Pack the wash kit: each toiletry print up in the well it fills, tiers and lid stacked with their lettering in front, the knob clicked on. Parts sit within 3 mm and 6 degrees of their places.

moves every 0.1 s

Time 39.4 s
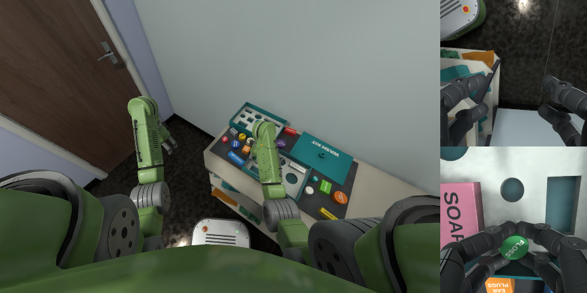C558 R550681343511599505442510419000t520496643i518510645m482512646r482489645e549631265 L432655345500600500416500553058t518537647i518463647m482463647r482537646e446619274

Ri500487495r500514495
R503506500
hold
hold
R503504499
R503502499
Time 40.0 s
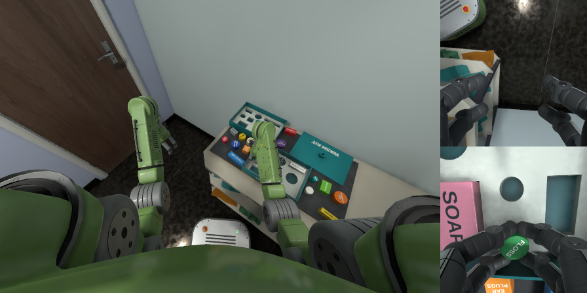C558 R550681343511599504442510419000t520497643i518510645m482512646r482489645e549631265 L432655345500600500416500554058t518537647i518463647m482463647r482537646e446619274

R503499499
R502495499
R502492499
R501489499
R500491498t498501499i500492497m500491497r500509497
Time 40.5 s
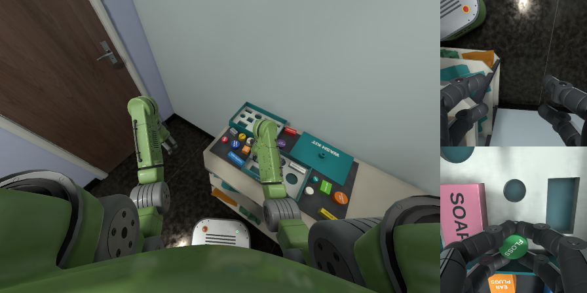C558 R550678342510599504442509419000t520496644i518509645m482511646r482489646e548630264 L432655344500600500416500554058t518537647i518463647m482463647r482537646e446619273

R500494498
R500497499m500491496
Rr500510496
hold
hold
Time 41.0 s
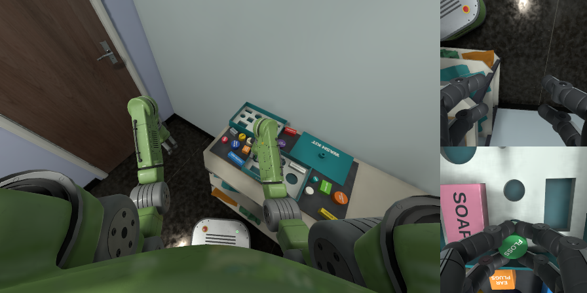C558 R550677342510599504442509419000t520495644i518509645m482511646r482488646e548629264 L432655344500600500416500554058t518537647i518463647m482463647r482537646e446619273

R500501499
R500502499
R500505500
R501507500
R501507500
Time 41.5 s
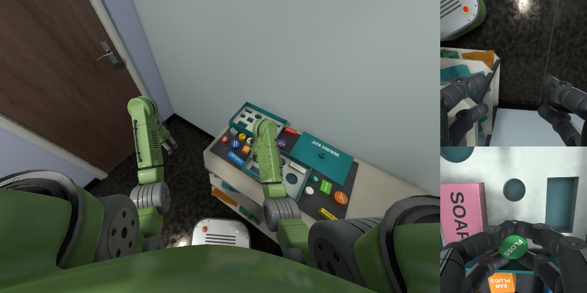C558 R550679343510599504442509419000t520495644i518509645m482511646r482488646e548630264 L432655344500600500416500554058t518537647i518463647m482463647r482537646e446619273

R500507499
R500507499
R500508498
R501508499t498503499i500489496m500488495r500512496
R501508500499500500500t498504498i500488494m500486494r500513494
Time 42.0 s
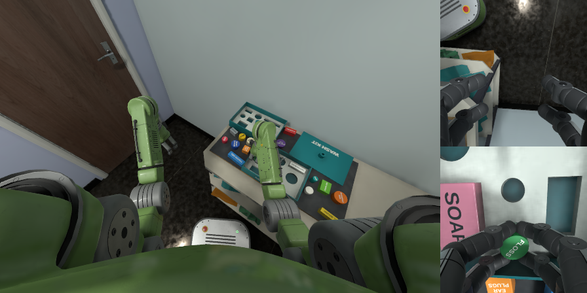C558 R550681344511599505442510419000t520496643i518510645m482512646r482489645e549631265 L432655345500600500416500553058t518537647i518463647m482463647r482537646e446619274

Rt498504498i500487494r500514494
hold
Rm500485494
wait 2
R501505500
R501503500
R501500500
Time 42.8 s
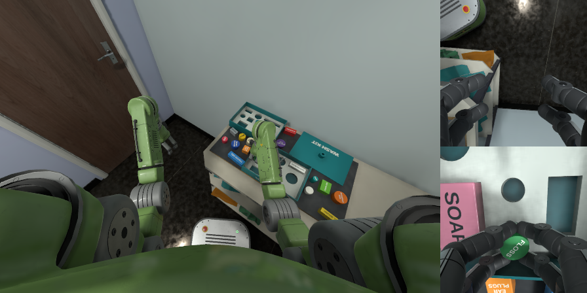C558 R550681343511599504442510419000t520497643i518510645m482512646r482489645e548631265 L432655345500600500416500554058t518537647i518463647m482463647r482537646e446619274

R501495500
R501492499
R501490499
R500491498
R500494498
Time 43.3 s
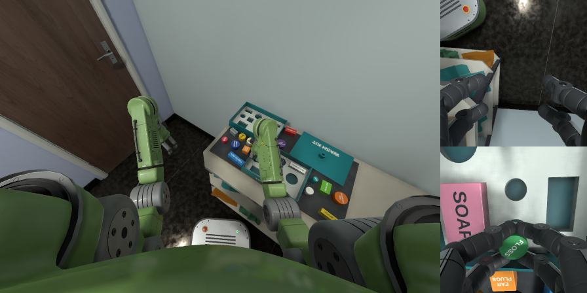C558 R550677343511599504442509419000t520496643i518509645m482511646r482488645e548630265 L432655344500600500416500554058t518537647i518463647m482463647r482537646e446619273

hold
hold
hold
R501499499499500501500
R501499499498500504500
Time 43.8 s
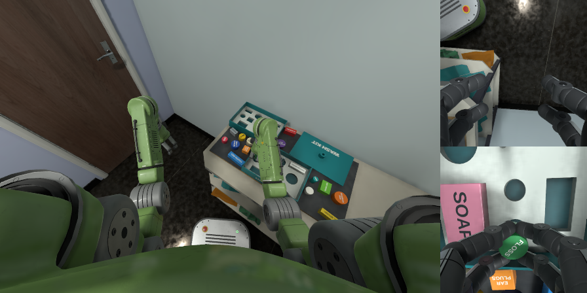C558 R550677343510599503442508419000t520496643i518509645m482511646r482488645e548629265 L432655344500600500416500554058t518537647i518463647m482463647r482537646e446619273

R502500500498500507500
R502502499497501510500
R503502499496501511500
R503502500496500511500
R502504499497500509500
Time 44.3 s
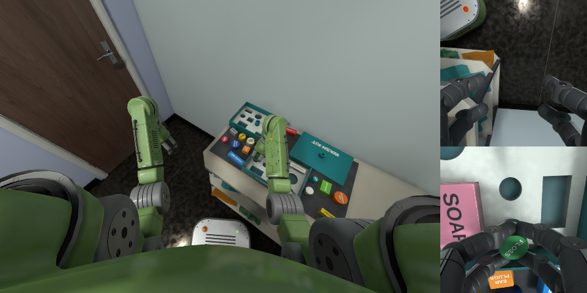C558 R551678343493600497441494420000t520496643i518509645m482511646r482488645e551628269 L432655344500600500416500554058t518537647i518463647m482463647r482537646e446619273

R501504499498501505500
R500505499
R500506499500500501500
R500506499
R500505499
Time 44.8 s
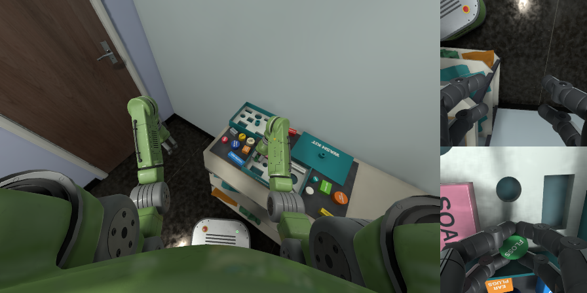C558 R551681343488599495441489420000t520496643i518509645m482511646r482488645e552629269 L432655344500600500416500554058t518537647i518463647m482463647r482537646e446619273

R500504499
hold
R501501499
hold
R500500499
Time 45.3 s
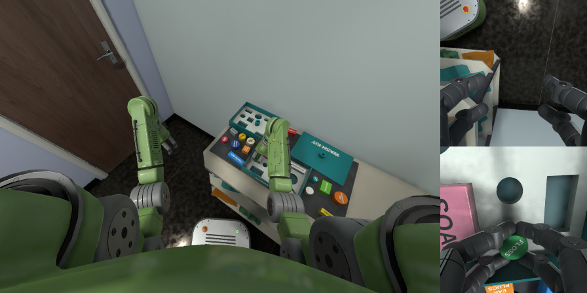C558 R551682343488599495441489420000t520495643i518509645m482511646r482488645e552630269 L432655344500600500416500554058t518537647i518463647m482463647r482537646e446619273

Rt498501499i500492497m500491496r500509496
Rt499501500r500509497 L501499499t500497500i500503500m500503500r500497500
R500499499t499498501i500496499m500495498r500506498 L506500500t500498500
R500498499t499492502i500504501m500502500r500499500 L512502502t500494499i500509499m500509499r500491499
Rt499487503i500509502m500507501r500494501 L524504505500499500500t500499500i500501500m500501500r500499500e506500504
Rt499487503i500511502m500508501r500494501e500499501 L536505508t500495499i500506499m500506499r500494499e510496504
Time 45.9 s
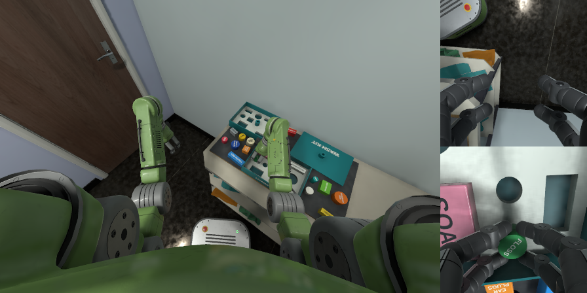C558 R551682343488599495441489420007t520489645i518512646m482513646r482485646e552629269 L438656346500600500415500553048t518533646i518469646m482469646r482531646e448620274

Rt498489502i500510501m500507501r500494501 L547507511500499500500t500500501i500499500m500499500r500501500e513495506
R501499499t499496500i500504500m500503500r500497500e500501501 L554509512500499500500e515497509
Rt499500500r500499500e500499501 L556509513m500498501r500502501e516502513
R500499499i500499500 L555509513501498499500e517505515
R500497499 L555509513
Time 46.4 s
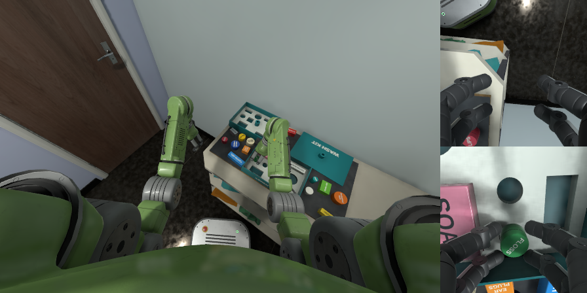C558 R551682343488599495441489420024t518480647i518520647m482519646r482480647e552629269 L464661352499600499414500551048t518533647i518468646m482468647r482532646e455619279

R500494499 L555509512
R503489502501500499500 L555508512500499499500
R508485506t500498500i500502500m500503500r500498500 L556509513
R517481514502499498500t500492500i500508500m500508500r500492500 L557509514501498500500
R525480522504498497500t500490500i500510500m500510500r500490500 L557510513
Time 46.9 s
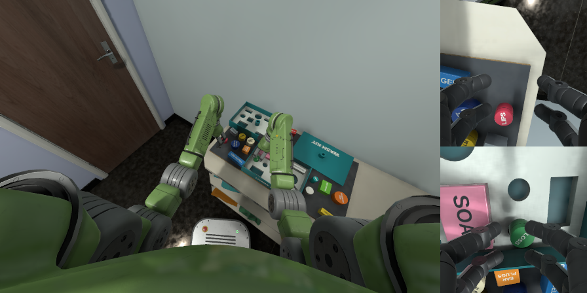C558 R554675346490599497441491420027t518478647i518521647m482521646r482479647e553626272 L494666360499600499413500549049t518533647i518468646m482467647r482533647e467619290

R532482528505497496500 L555509513501499499500
R538483532506497495500 L551509512501499499500
R540485534507497494500 L543509510501499499500
R540487535507497494500 L533508507501499499500
R540491535507497494500 L520506504
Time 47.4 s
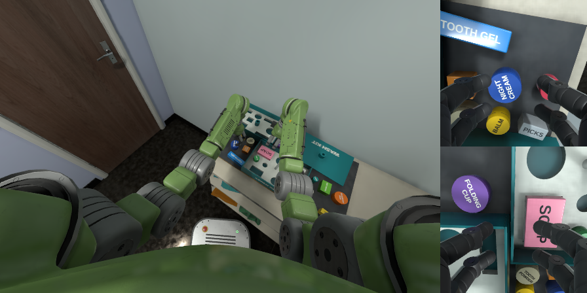C558 R574668363498600506446504416043t518471647i518529647m482529646r482471647e559620285 L518671366499600499412500547049t518533647i518468646m482467647r482533647e480614299

R540495535507497494500 L509505502
R540501535507497494500
R540505535507497493500 L499500500
R540508535507497493500
R538510534507497494500
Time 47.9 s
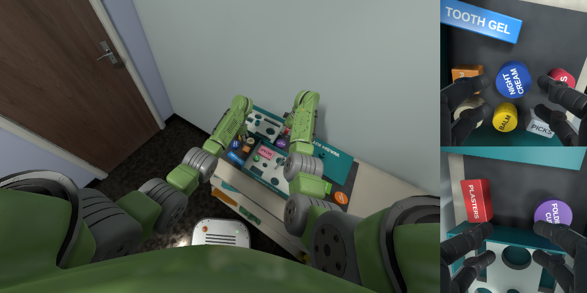C558 R596669383508598517452518414043t518471647i518529647m482529646r482470647e567613298 L521673367500600500412500547049t518533647i518468646m482467647r482533647e482613300

R533510528507497495500
R524509521506498495500
R514507512
R506504506
R500502501
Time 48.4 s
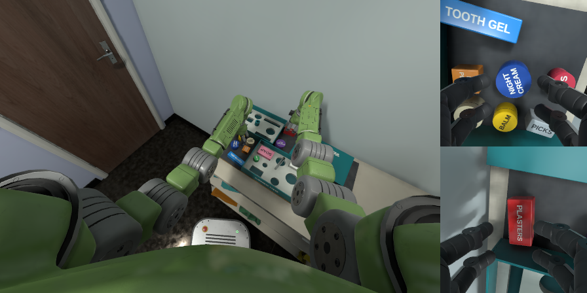C558 R607673393513596524455527415043t518471647i518529647m482529646r482470647e573606305 L521673366500600500412500547049t518533647i518468646m482467647r482533647e482614299

R499500499501500499500
hold
hold
hold
hold
R497499498
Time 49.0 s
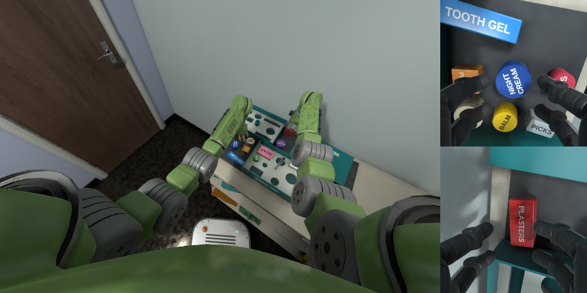C558 R608674393513596524456528415043t518471647i518529647m482529646r482470647e573607305 L521673366500600500412500547049t518533647i518468646m482467647r482533647e482613300

hold
L498499498
hold
hold
hold
R499502499
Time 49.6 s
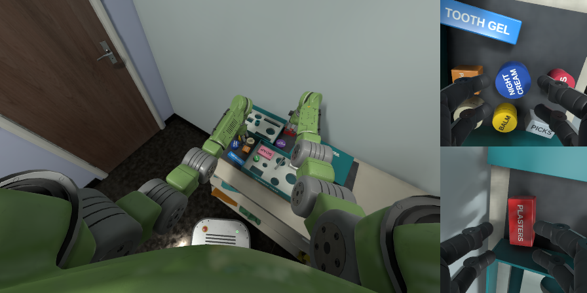C558 R607674393513596524456528415043t518471647i518529647m482529646r482470647e572607305 L521673366500600500412500547049t518533647i518468646m482467647r482533647e482614299

R498506498
R498512498
R499516498501499500500
R499517498
R499514498t500504500i500497500m500498500r500503500 L499499499
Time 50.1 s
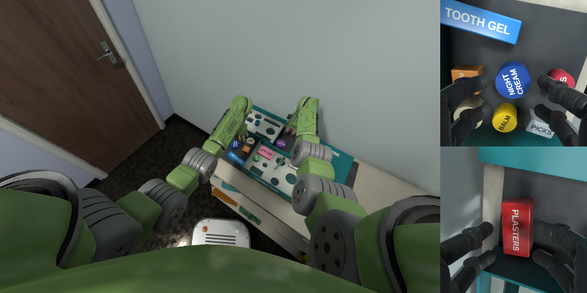C558 R607681393513596525456528415043t518471647i518529647m482529646r482470647e573608305 L521673366500600500412500547049t518533647i518468646m482467647r482533647e482614299

R499509499t500506500i500495500m500495500r500506500
R499505498t500506500i500495500
Rt500506500i500495500m500495500r500506500
Rt500501500i500499500m500495501r500506500
Rt500505498i500494498m500495499r500506498
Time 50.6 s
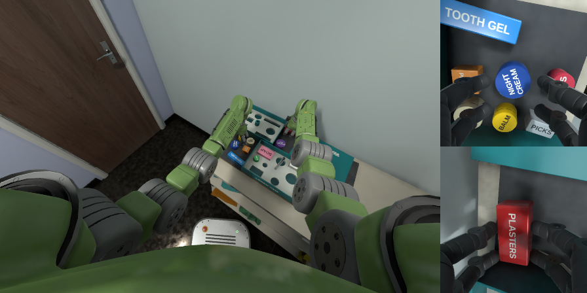C558 R607684393513596525456528415034t518476648i518526647m482525647r482475647e573608306 L521673366500600500412500547049t518533647i518468646m482467647r482533647e482614299

Rt500509497i500488496m500490497r500511496
Rt500513495i500483494m500485494r500516494
Rt500512496i500484495
hold
Rt500510497
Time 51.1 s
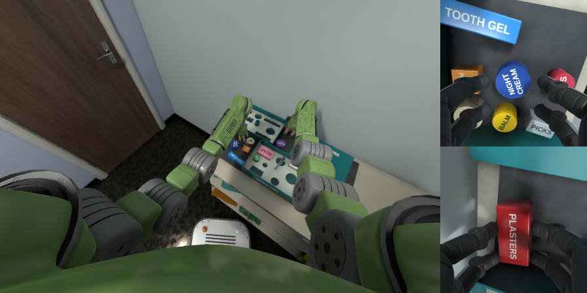C558 R607684393513596525456528415031t518478646i518524646m482524646r482477646e573608306 L521673366500600500412500547049t518533647i518468646m482467647r482533647e482614299

R499495499
R499490498
R499481498
R498474498500501501500
R497469497500504502500
